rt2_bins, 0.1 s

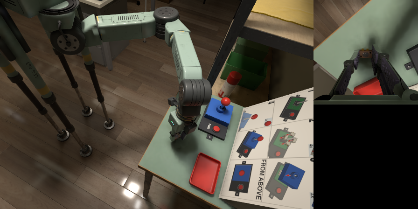R 725 -43 44, 0 -1 -100, 53 85 -1, 27. Base. Camera 757 -349 617, -23 55 -80, 87 49 8

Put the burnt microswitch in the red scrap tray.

0 135 125 133 128 128 135 254 128 128 128
